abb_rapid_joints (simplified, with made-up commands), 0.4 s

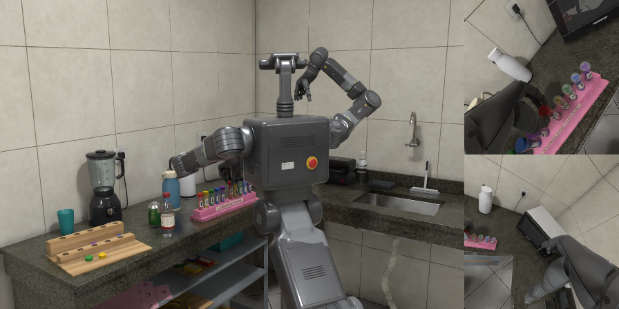R joints 126 63 -72 102 -88 106 -142, 392 -330 539, 0 0 -100, 100 0 0, 96, tips 15 -12 123, 21 106 124, 4 106 125, -13 107 122, -28 104 102. L joints 65 17 -75 97 30 -92 77, 508 7 137, 0 0 -100, -99 -10 0, 19, tips 15 -29 124, 24 -63 126, 6 -63 125, -10 -40 60, -21 -40 54. Torso joints 330. Base. Camera -1383 804 681, 90 -39 -19, -40 -92 -1
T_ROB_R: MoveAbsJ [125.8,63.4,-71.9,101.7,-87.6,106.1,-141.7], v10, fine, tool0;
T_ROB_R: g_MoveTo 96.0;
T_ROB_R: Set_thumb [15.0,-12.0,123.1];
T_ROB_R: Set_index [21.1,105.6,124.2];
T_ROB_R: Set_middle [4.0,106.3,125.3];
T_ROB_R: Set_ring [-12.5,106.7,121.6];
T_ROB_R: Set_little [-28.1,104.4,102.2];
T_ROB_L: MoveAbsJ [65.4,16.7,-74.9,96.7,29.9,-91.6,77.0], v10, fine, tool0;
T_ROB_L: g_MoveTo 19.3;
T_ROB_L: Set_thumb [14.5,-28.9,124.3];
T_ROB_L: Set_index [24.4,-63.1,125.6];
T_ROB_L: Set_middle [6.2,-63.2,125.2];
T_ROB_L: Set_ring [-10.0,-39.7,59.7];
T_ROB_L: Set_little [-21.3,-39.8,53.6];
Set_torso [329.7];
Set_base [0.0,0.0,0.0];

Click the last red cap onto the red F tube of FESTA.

T_ROB_L: MoveAbsJ [65.4,16.6,-74.8,96.5,29.9,-91.6,77.0], v10, fine, tool0;
T_ROB_L: g_MoveTo 4.6;
T_ROB_L: Set_thumb [16.5,-37.9,122.3];
T_ROB_L: Set_index [23.4,-58.1,124.6];
T_ROB_L: Set_middle [6.2,-60.1,124.1];
T_ROB_L: Set_ring [-9.5,-40.7,57.6];
T_ROB_L: Set_little [-21.3,-40.8,51.6];
Set_base [-0.1,0.1,0.0];
